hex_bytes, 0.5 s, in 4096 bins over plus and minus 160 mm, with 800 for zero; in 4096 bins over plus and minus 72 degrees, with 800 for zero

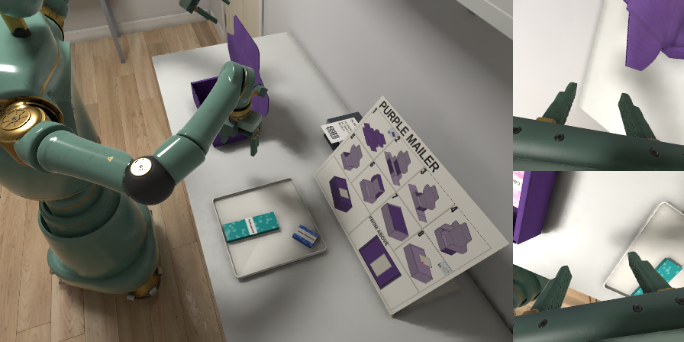R -45 697 638, 0 100 2, 87 1 -49, 81. L -117 579 1119, 78 63 3, -60 76 -24, 60. Base. Camera 828, 0 79 62, 100 0 0

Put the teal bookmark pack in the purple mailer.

4B9ADC8187FF809A3543B800800800800800800744800800800
